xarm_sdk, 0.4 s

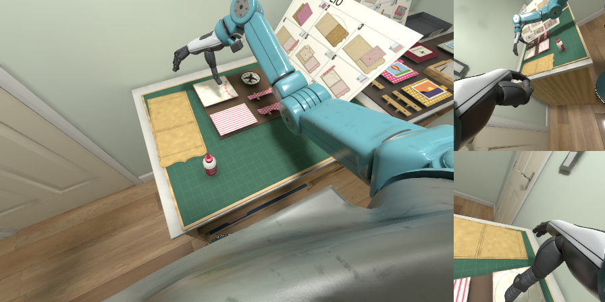R 640 -143 121, -4 26 -96, 60 78 19, 96, tips 15 -26 115, 21 120 116, 4 119 118. L 380 340 245, 0 -1 -100, -58 82 0, 0, tips 32 -78 94, 29 -110 121, 5 -40 64. Base. Camera 155 -28 481, 46 -21 -86, -41 -91 0
right.set_servo_cartesian([639.8, -142.7, 120.9, 169.1, -10.9, 144.3])
right.set_gripper_position(850)
right.move_thumb(15.2, -26.0, 115.2)
right.move_index(21.0, 119.7, 116.1)
right.move_middle(4.2, 119.1, 117.7)
left.set_servo_cartesian([380.1, 339.9, 245.0, -179.8, -0.2, -144.8])
left.set_gripper_position(0)
left.move_thumb(32.4, -77.8, 94.1)
left.move_index(29.0, -109.9, 121.3)
left.move_middle(5.5, -40.0, 63.9)
base.move(0.0, 0.0, 0.0)

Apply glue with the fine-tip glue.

right.set_servo_cartesian([546.7, -141.8, 109.1, 167.5, -30.4, 134.8])
right.move_thumb(15.3, -18.2, 119.3)
right.move_index(21.0, 100.8, 125.7)
right.move_middle(4.2, 100.1, 125.1)
left.set_servo_cartesian([380.0, 339.9, 245.0, -179.8, -0.2, -144.8])
left.move_thumb(32.3, -77.7, 94.0)
left.move_index(28.9, -109.7, 121.4)
left.move_middle(5.4, -40.0, 63.8)
